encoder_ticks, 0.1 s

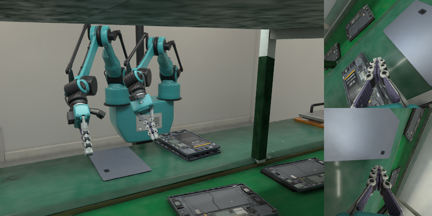R joints 31 50 129 28 53 49, 746 -507 58, 71 0 -71, 71 0 71, 0. L joints -40 60 114 -32 62 20, 741 -261 71, 66 6 -75, -33 -87 -36, 0. Torso joints 24. Camera 1630 -668 403, -87 43 -22, 44 90 0
2406,2616,3514,2361,2648,2606,0,1593,2729,3344,1682,2756,2279,0,24

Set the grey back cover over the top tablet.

2406,2615,3515,2363,2648,2605,0,1569,2796,3280,1671,2761,2149,0,24
